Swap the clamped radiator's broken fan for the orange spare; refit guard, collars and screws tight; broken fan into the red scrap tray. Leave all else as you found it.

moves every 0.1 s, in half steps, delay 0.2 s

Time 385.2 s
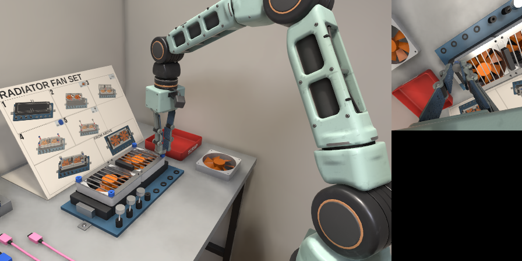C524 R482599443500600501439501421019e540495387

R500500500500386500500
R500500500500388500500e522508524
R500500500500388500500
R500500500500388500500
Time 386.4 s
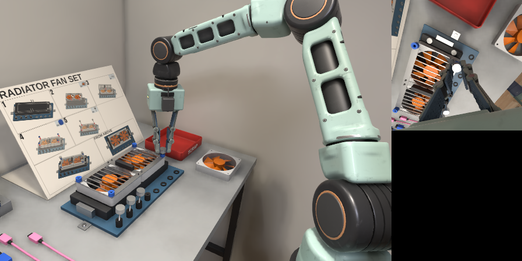C524 R482599443500600501594500535019e554501400

R500500500500460500500
hold
hold
R500500500500508500510
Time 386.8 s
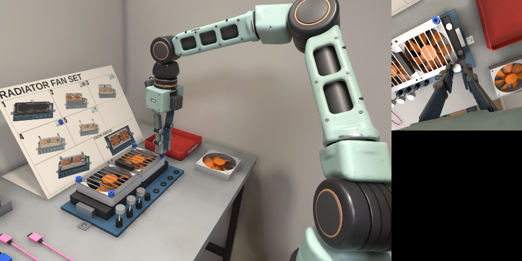C524 R482599443500600501556499583019e557505404

R500500500500522500500
R500500500500558500500
R500500500500596500500
R500500500500612500500
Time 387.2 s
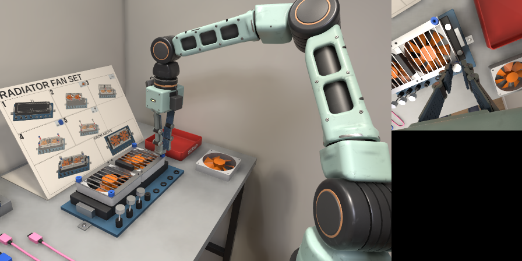C524 R482599443500600501562499579027e556504404

R500500500501612502500
R500500500500612500500
R500498500500612500500
R500500500500612500500e484490480
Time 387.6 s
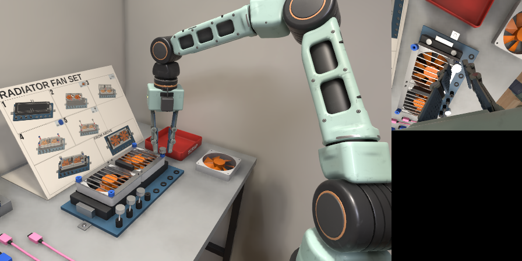C524 R482599443500600501599500512029e552500399

R501500497500614500500
R500500500500614500500
R498498501500612500500
R500500500500614500500
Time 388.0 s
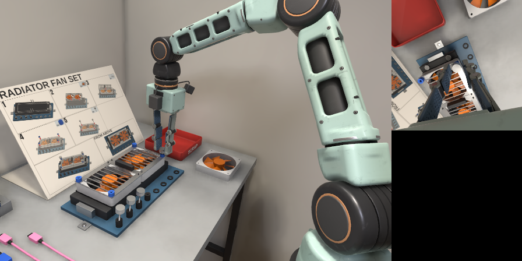C524 R482599443500600501573501432029e548498394

R500500500500614500500
R500500500500614500500
R500500500500612500500
R500500500500612500500
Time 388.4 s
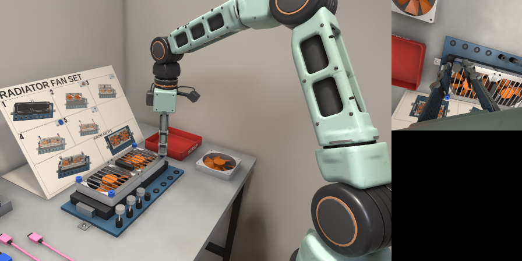C524 R482599443500600501496501400029e543496389

R500500500500614500500e487496488
R500500500500612500500
R502500499500612500500
R499500498500612500500
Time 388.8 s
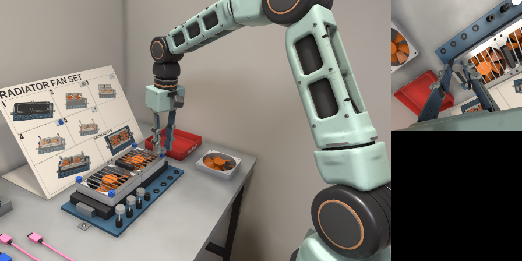C524 R481599443500600501421500438029e539495386

R500500500500614500500
R501500502500614500500
R500500500500612500500
R500500500500614500500
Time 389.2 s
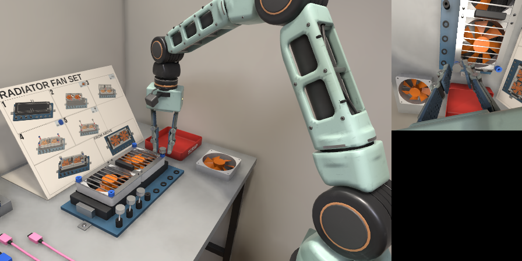C524 R482599443500600501402500520029e535494382

R500500500500614500500
R500500500500614500500
R500500500500612500500e487502488
R500500500500614500500
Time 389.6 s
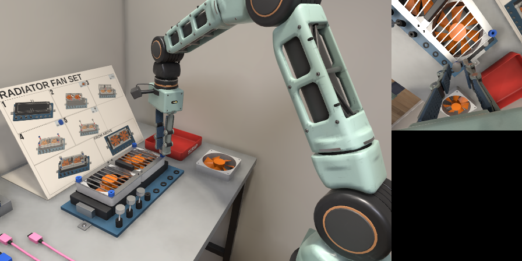C524 R482599443500600501452499587029e531494379

R500500500500614500500
R499500498500612500500
R500500500500606500500
R500500500500566500500
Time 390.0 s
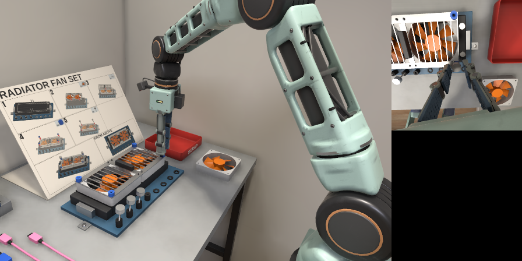C524 R482599443500600500535500594029e527495376

hold
hold
hold
R501500502500492500483
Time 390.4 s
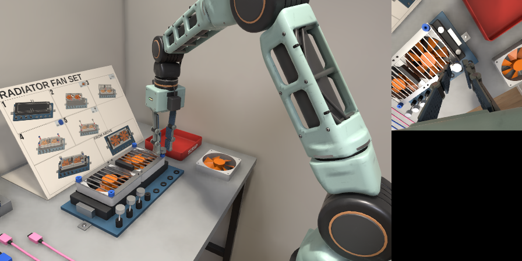C524 R482599443499600500576500565029e524496373

R501500502500478500500
R500500500502442499500
R500500500502406499500
R500500500500390500500
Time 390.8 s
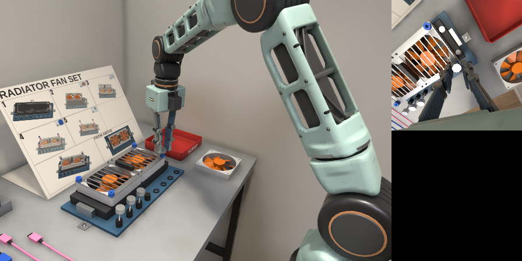C524 R482599443499600500571500571020e525496374

R500500500500388500492
R500500500500386500500
R500500500499386498500e523498521
R500500500499388498500
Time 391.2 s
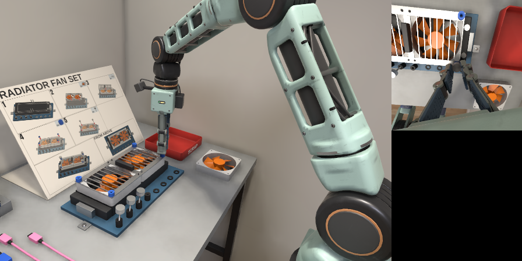C524 R482599443500600501500499600019e528495376

R500500500500388500500
R500500500498386501500
R500500500498386501500
R500500500500386500500
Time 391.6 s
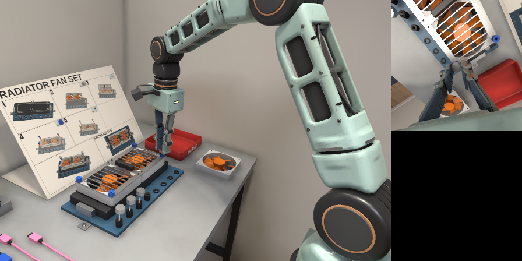C524 R482599443500600501424499565019e533494380

R500500500500388500500
R500500500500388500500
R500500500499388498500
R500500500499386498500
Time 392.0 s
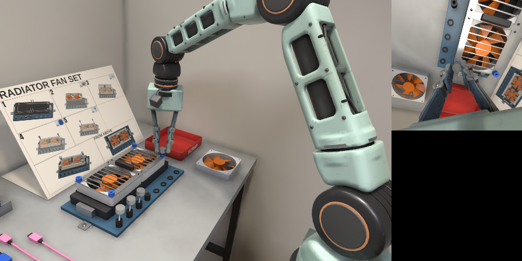C524 R482599443500600501401500484019e537494383

R500500500500386500500
R500500500500386500500
R500500500500388500500e523506521
R500500500500388500500
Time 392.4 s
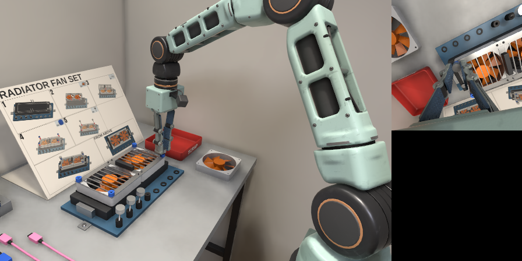C524 R482599443500600501448501415019e540495387

R500500500500386500500
R500500500500386500500
R500500500500386500500
R500500500500386500500
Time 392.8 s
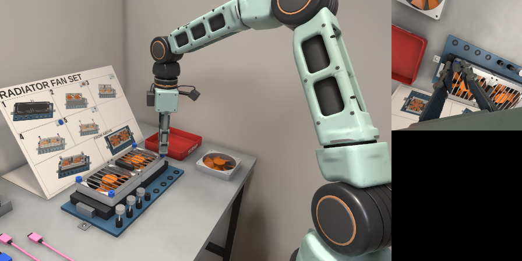C524 R482599443500600501531501405019e545497391

R500500500500388500500
R500500500500388500500
R500500500500386500500e525516527
R500500500500386500500
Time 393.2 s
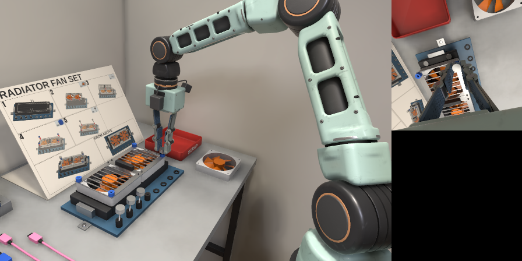C524 R482599443500600501592500462019e549498395

R500500500500388500500
R500500500500386500500
R500500500500396500500
R500500500500434500500
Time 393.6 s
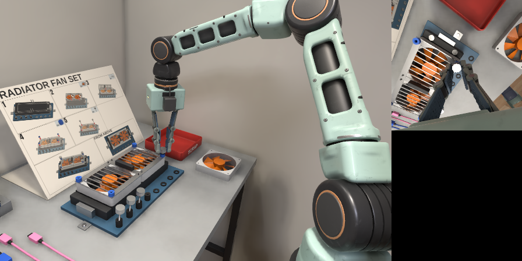C524 R482599443500600501589500545019e554502401

hold
hold
hold
R500500500500508500510
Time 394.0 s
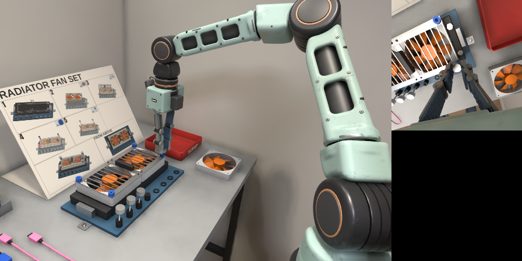C524 R482599443500600501556499583019e557504404

R500500500500522500500
R500500500500558500500
R500500500500594500500
R500500500500610500500
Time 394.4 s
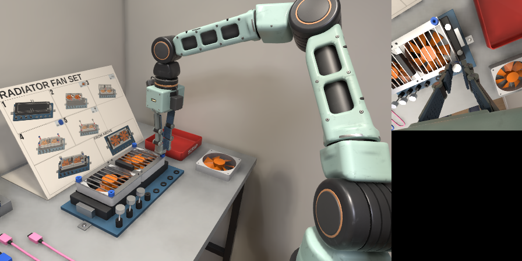C524 R482599443500600501562499578027e556504403

R500500500500612500500e481486479
R500498500500612500500
R500498500500614500500
R500500500500614500500
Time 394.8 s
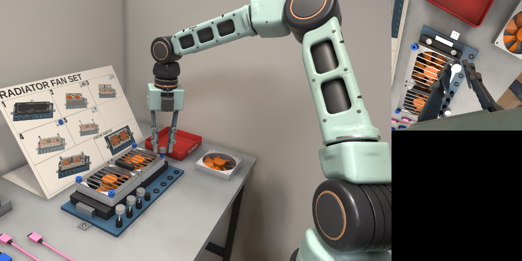C524 R482599443500600501599500512029e552500399

R500500500500612500500
R500500500500612500500
R500500500500612500500
R500500500500612500500
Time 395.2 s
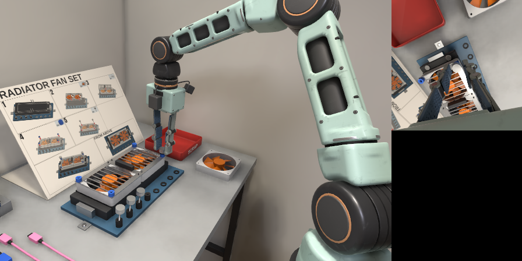C524 R482599443500600501573501432029e547498394

R500500500500612500500
R500498500500612500500e486496486
R500500500500612500500
R500500500500612500500
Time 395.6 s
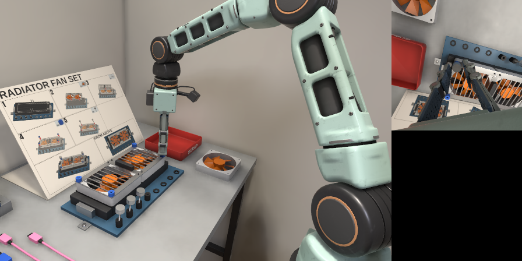C524 R482599443500600501496501400029e543496389

R499500498500614500500
R500500500500614500500
R500500500500614500500
R500500500500612500500
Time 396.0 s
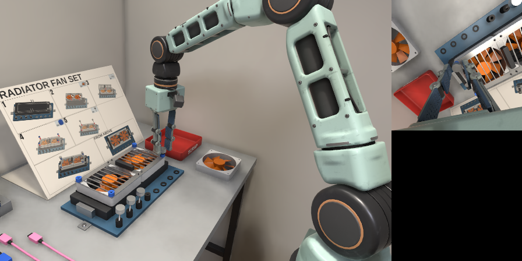C524 R482599443500600501422501438029e539495386

R500500500500614500500
R500500500500612500500
R500500500500614500500
R500500500500612500500e487498488
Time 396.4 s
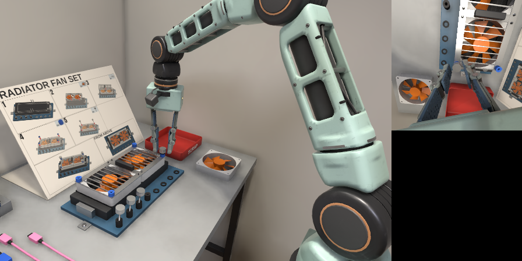C524 R482599443500600500402500520029e535495382

R500500500500612500500
R500500500500614500500
R500500500500614500500
R500500500502614499500
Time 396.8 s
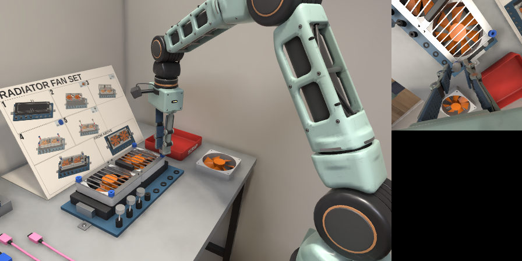C524 R482598443500600500451500587029e531494379

R500500500502612499500
R500500500500612500500
R500500500500606500500
R500500500500564500500
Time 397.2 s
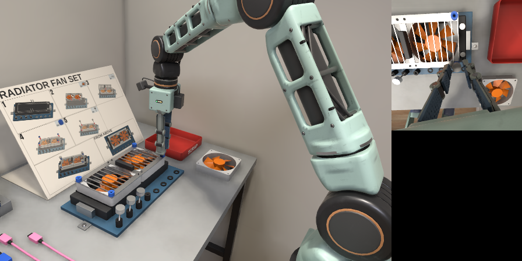C524 R481598443500600501534499594029e526495375

R500500500500522500500
hold
hold
R500500500500492500482
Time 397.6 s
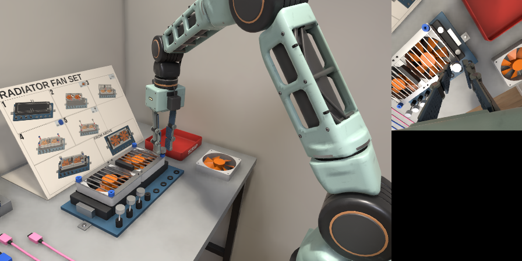C524 R482598443500600501576500565029e524495373

R500500500500478500500e511498507
R500500500500442500500
R500500500500406500500
R500500500500388500500
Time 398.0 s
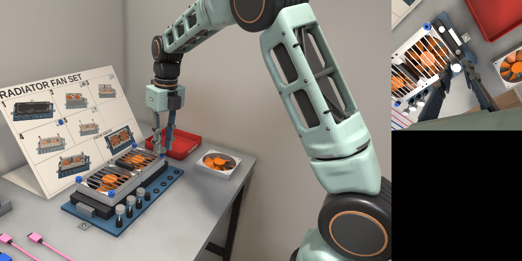C524 R482598443500600501571500570023e525495374

R500500500500386500500
R500500500500386500500
R500500500500388500500
R500500500500386500500
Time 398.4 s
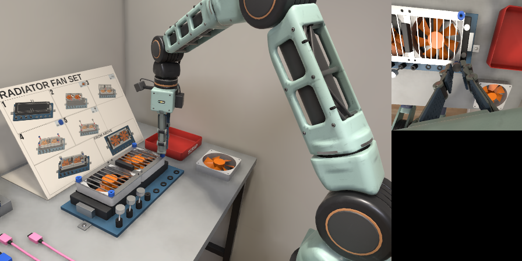C524 R482598443500600501501499600019e529495377

R500500500500386500500
R500500500500386500500
R500500500500386500500
R500500500500386500500
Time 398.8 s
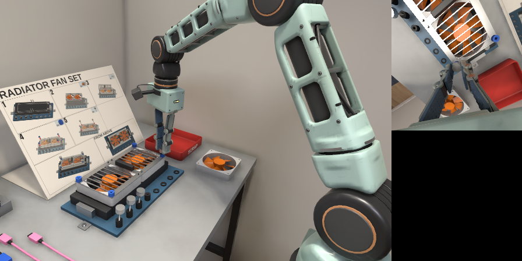C524 R482598443500600501425499566019e532494380

R500500500500386500500e523502521
R500500500500388500500
R500500500500388500500
R500500500500386500500
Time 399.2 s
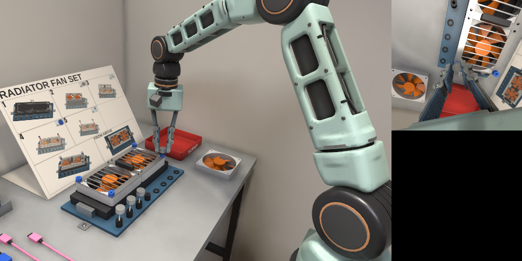C524 R482598443500600501401500485019e537494383

R500500500499386498500
R500500500499386498500
R500500500500388500500
R500500500500388500500
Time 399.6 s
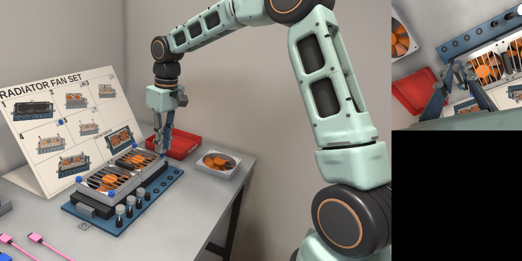C524 R482598443500600501447501415019e541495387

R500500500500386500500
R500500500500386500500e526508522
R500500500500388500500
R500500500500388500500
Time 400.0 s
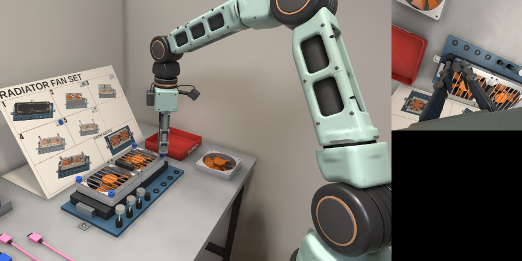C524 R482598443500600501530501405019e544496391

R500500500500386500500
R500500500500386500500
R500500500500386500500
R500500500500386500500
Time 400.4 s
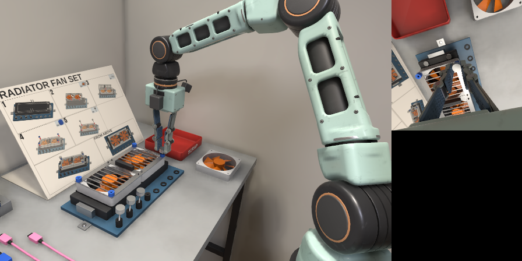C524 R482598443500600501592500461019e549499396

R500500500498386501500
R500500500500386500500
R500500500500396500500e521524528
R500500500500434500500
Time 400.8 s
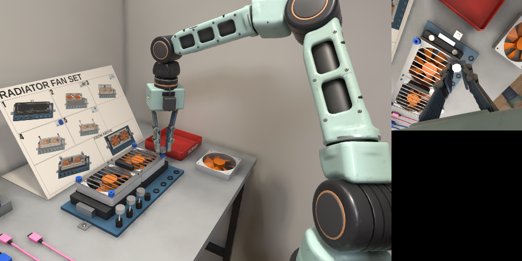C524 R482598443500600501589500545019e554502400

hold
hold
R500500500500500500500
R500500500500500500510
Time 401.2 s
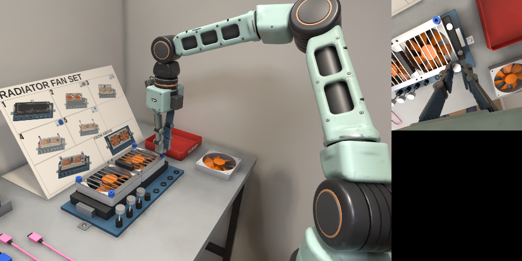C524 R482598443500600501557499583019e557505404

R500500500500508500500
R500500500500522500500
R500500500500558500500
R500500500500594500500
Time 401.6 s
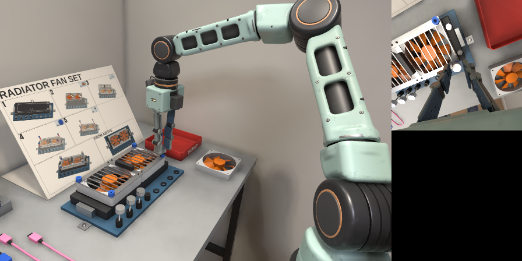C524 R482599443500600501560499580029e557505404

R500500500500610500500
R500500500500612500500
R500500500500612500500
R500498500500614500500
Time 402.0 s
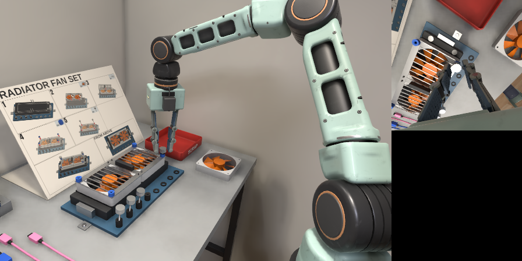C524 R482599443500600501597500523029e553501400

R500500500500614500500
R500500500500614500500
R500500500500612500500e484492485
R500500500500610500500
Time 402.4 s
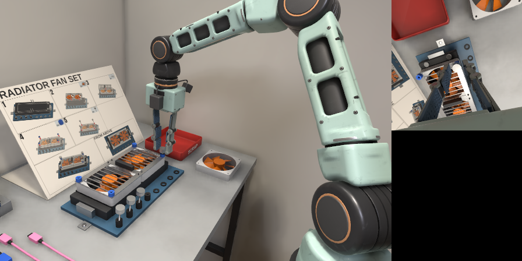C524 R482599443500600501580500440029e548498394

R500500500500612500500
R499500498500614500500
R500498500500614500500
R501500502500612500500
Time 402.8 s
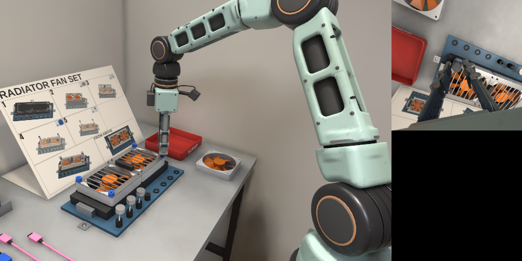C524 R482599443500600501507501400029e544496391

R500500500500614500500
R500500500500614500500
R500500500500614500500
R500500500500612500500
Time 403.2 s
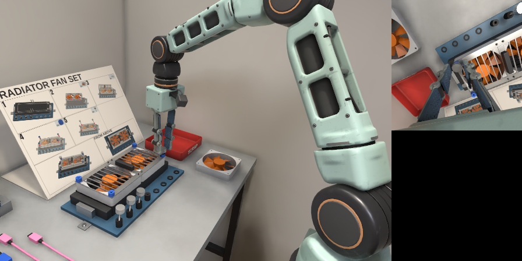C524 R482598443500600501429500430029e540495386

R500500500500612500500e487498488
R500500500500614500500
R500500500500612500500
R500500500500612500500
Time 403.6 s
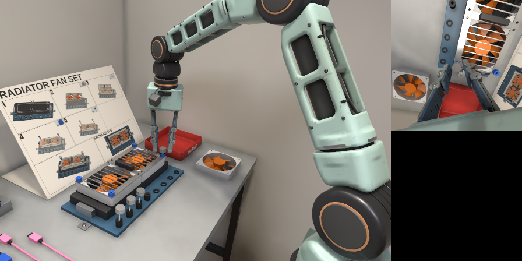C524 R482598443500600501400500509029e536494383

R500500500500614500500
R500500500500612500500
R500500500500612500500
R500500500500612500500
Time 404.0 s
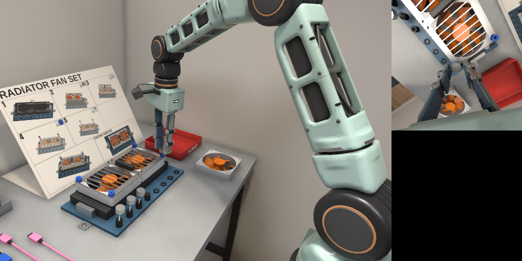C524 R481598443500600501442499581029e532494379

R500500500500612500500
R500500500500612500500e485502489
R500500500500612500500
R500500500500604500500
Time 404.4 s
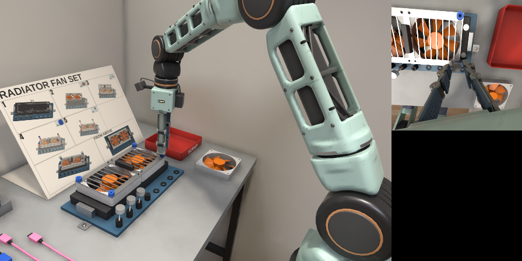C524 R482598443500600501524500597029e527495376

R499500498500564500500
R500500500500522500500
hold
hold
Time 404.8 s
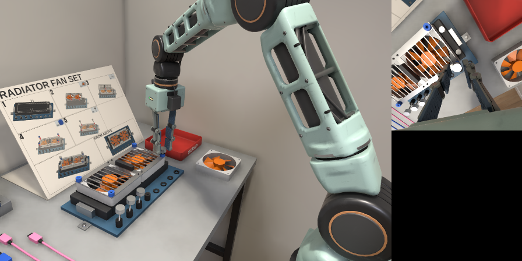C524 R481598443499600501575500566029e524495373

R500500500500492500483
R500500500500478500500
R500500500500442500500
R500500500500406500500
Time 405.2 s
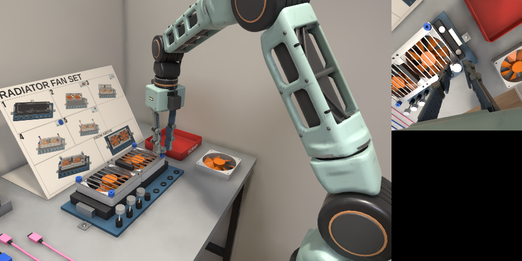C524 R481598443499600500572500569027e524495374

R500500500502390499500
R500500500500386500500
R500500500500388500492
R500498500500388500500
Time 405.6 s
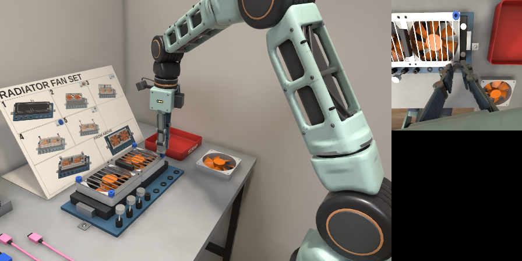C524 R482598443500600501511499599019e527495376

R500498500500388500500
R500498500500386500500e524498519
R500498500500386500500
R500498500500388500500
